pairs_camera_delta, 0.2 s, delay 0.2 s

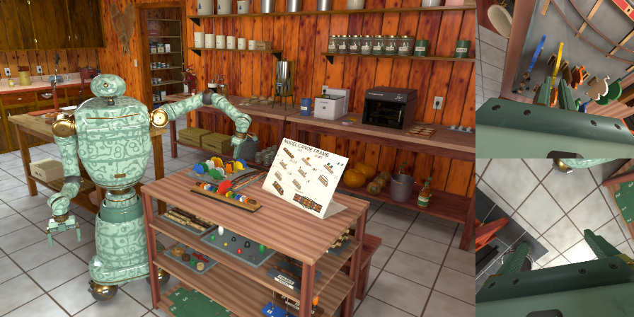R -835 400 1694, -1 94 34, 92 -13 37, 110. L -11 -15 1996, -20 89 41, -40 31 -87, 16. Base. Camera 1569, 0 -94 -34

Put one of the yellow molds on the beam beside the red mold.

L: position x=+0 y=+21 z=+9 rotation rx=+0.5 ry=+0.0 rz=+0.0 | base forward=+0 left=+0 turn_left=+0.0
